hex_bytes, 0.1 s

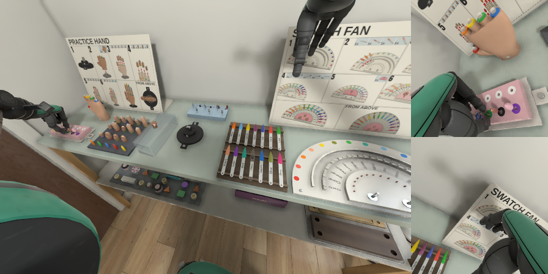R 201 147 371, 0 100 0, 41 0 91, 96, tips 15 -12 123, 21 106 124, 4 106 125, -13 107 122, -28 104 102. L -608 359 456, -18 98 2, 6 3 -100, 4, tips 15 -31 124, 16 -55 126, 6 -44 71, -10 -40 63, -22 -39 57. Camera 404, -7 71 70, 100 10 0

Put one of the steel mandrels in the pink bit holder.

800800800800800800000800800800800800800800800800800800800800800800800800800800800800F548007E28018008008008008008008008018127FE801812
